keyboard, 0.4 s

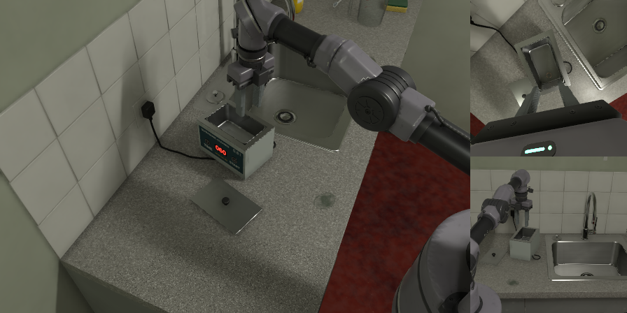R 30 720 823, -3 100 3, 77 1 64, 46. Camera 939, -1 74 67, 100 1 0

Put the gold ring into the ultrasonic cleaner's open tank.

esc
